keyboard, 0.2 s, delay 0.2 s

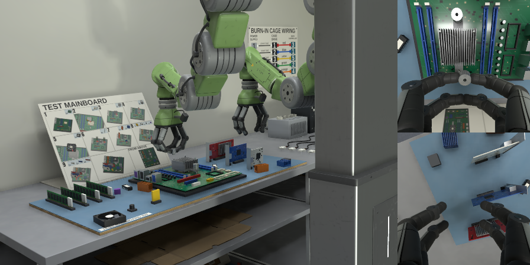R 178 279 1699, 0 100 0, -87 0 -48, 56, tips 19 -36 146, 18 36 147, -18 36 147, -18 -36 147. L -109 318 1536, 0 100 -2, -73 -1 -68, 11, tips 18 15 130, 18 -13 131, -18 -6 128, -18 6 128. Base. Camera 1258, -1 16 99, 100 4 0

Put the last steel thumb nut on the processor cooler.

L> f7 w1 q1 x11
